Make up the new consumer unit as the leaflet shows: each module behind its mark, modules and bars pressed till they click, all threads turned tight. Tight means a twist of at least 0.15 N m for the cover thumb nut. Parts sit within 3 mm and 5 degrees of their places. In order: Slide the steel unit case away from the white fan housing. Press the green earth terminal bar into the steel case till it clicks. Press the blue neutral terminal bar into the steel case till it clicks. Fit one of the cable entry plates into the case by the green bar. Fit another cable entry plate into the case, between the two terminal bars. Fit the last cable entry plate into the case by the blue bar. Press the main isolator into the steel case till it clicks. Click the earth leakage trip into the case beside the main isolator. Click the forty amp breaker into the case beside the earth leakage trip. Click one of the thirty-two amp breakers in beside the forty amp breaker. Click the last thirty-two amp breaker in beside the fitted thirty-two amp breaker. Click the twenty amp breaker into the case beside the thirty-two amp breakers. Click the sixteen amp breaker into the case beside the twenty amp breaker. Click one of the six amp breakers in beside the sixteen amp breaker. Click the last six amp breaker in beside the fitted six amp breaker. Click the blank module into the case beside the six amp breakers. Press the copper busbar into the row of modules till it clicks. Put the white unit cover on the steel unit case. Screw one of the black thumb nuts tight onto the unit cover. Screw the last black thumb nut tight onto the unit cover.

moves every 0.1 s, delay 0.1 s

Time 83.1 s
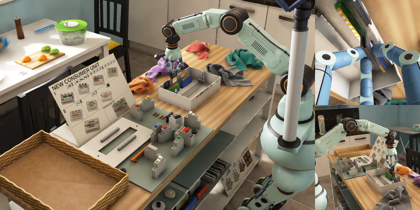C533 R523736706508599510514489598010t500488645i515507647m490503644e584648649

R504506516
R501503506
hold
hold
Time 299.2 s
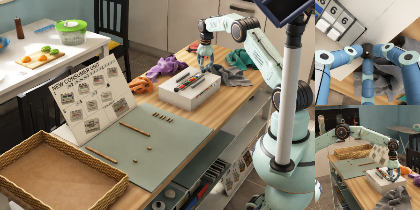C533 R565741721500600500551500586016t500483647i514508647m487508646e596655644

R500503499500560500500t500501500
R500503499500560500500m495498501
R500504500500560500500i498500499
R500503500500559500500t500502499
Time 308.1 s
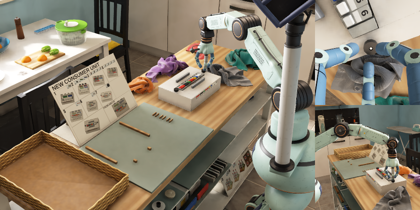C533 R567734718500600500506500600032t500476646i521512646m480513646e598648640

R514455468500511500500t500482500i515509500m484508500
R515453465499513500500m488506500
R515454465499513499500
R514457467499512499500
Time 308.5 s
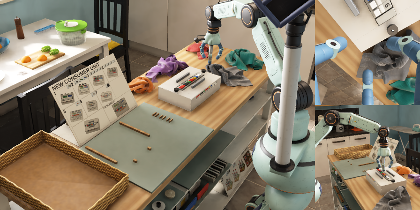C533 R573714703500600500524500597066t500458646i535520646m465521646e604628625

R512463471499511500500
R508474480499508500500
R505484488499504499500
R502493495499502499500
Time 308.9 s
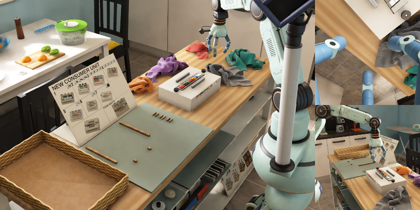C533 R577702694500600500535500593067t500458646i536521646m464521646e608619615

R500498499
hold
hold
hold
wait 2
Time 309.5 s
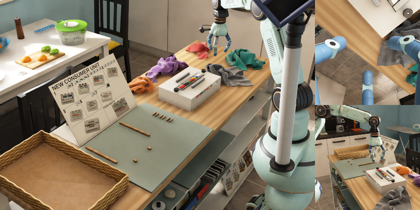C533 R577701693500600500536500593067t500458646i536521646m464521646e608619615

hold
R500501500
hold
R500500500
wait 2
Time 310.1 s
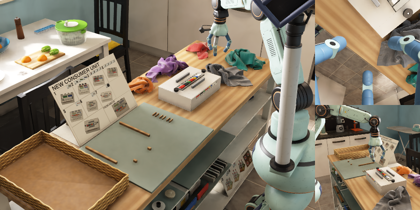C533 R577701693500600500536500593067t500458646i536521646m464521646e608619615

hold
hold
hold
hold
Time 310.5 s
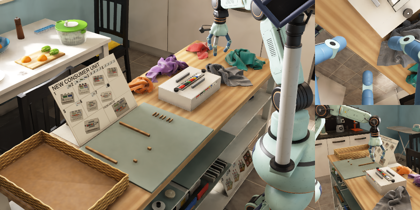C533 R577701693500600500536500593067t500458646i536521646m464521646e608619615

hold
hold
hold
hold
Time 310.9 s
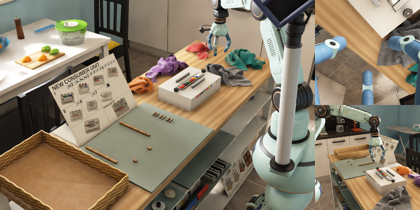C533 R577701693500600500536500593067t500458646i536521646m464521646e608619615

done
